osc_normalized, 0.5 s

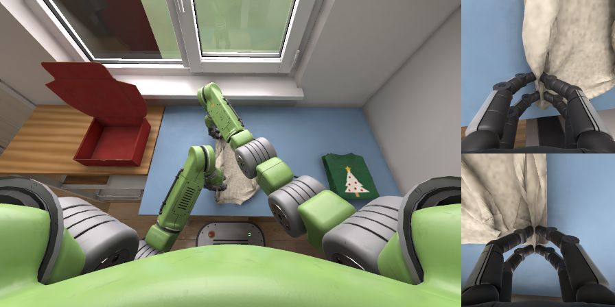R 579 62 34, -1 -6 -100, 0 100 -6, 0, tips 19 -13 145, 18 2 146, -18 1 145, -18 -14 146. L 314 63 39, -1 -10 -100, -8 -99 10, 0, tips 19 7 148, 18 -9 148, -18 -1 146, -18 15 145. Base. Head 0 62. Camera 97 1 738, 47 0 -88, 0 -100 0

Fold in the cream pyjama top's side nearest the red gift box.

[0.005, 0.002, -0.009, 0.027, -0.011, 0.000, 1.00, 0.000, 0.000, 0.000, 0.000, 0.000, 0.000, 0.000, 0.000, 0.000, 0.000, 0.000, 0.000, 0.003, 0.006, -0.013, 0.008, -0.003, -0.005, 1.00, 0.000, 0.000, 0.000, 0.000, 0.000, 0.000, 0.000, 0.000, 0.000, 0.000, 0.000, 0.000, 0.000, 0.000, 0.000, 0.000, 0.000]
